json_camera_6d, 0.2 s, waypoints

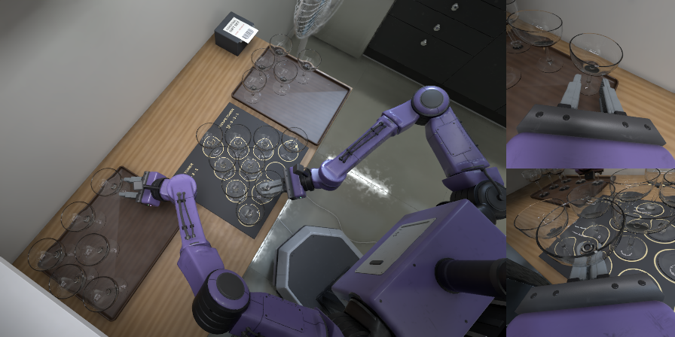R 40 69 884, -92 23 31, -14 -94 30, 10. L -389 60 849, -92 -1 39, 15 -93 33, 36. Base. Camera 910, 6 -32 -95
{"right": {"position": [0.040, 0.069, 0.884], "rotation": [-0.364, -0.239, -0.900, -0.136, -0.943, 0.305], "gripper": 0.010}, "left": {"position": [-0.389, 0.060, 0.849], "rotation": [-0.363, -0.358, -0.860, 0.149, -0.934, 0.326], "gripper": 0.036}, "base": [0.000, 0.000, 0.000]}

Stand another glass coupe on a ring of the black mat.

{"right": {"position": [0.032, 0.073, 0.895], "rotation": [-0.362, -0.238, -0.901, -0.136, -0.943, 0.304], "gripper": 0.000}, "left": {"position": [-0.427, 0.062, 0.871], "rotation": [-0.361, -0.358, -0.861, 0.152, -0.934, 0.324], "gripper": 0.036}, "base": [0.000, 0.000, 0.000]}
